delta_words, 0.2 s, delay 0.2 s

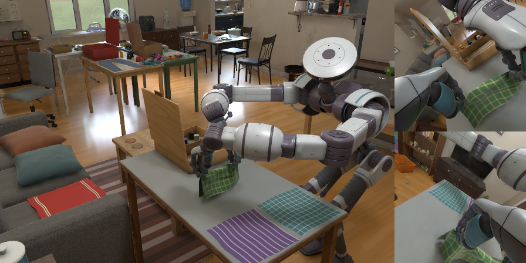R 145 784 1447, 0 100 0, 58 0 -81, 0, tips 22 53 151, 29 71 154, 6 69 153. L 1 782 1341, -1 100 -2, 58 -1 -81, 0, tips 21 -53 151, 30 -70 154, 6 -68 152. Base. Camera 915, -1 40 92, 100 3 0

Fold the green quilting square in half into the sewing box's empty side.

R right 40 up 3 away 58 tipaway 0t501511496i500489496m500498499 L right 38 up 3 away 58 tipaway 0t502489496i499511496m500502499 B500500500
